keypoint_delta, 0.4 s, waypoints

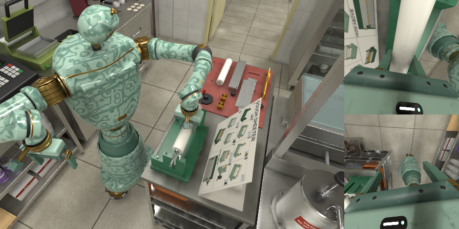R -378 640 339, 0 100 0, -99 0 12, 110. L 81 733 564, 3 100 4, -92 1 39, 47. Base. Camera 1780, 1 75 66, 100 -1 0

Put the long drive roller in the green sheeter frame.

R499499500500500502500501499 L498514502509500496491500504 B500500500
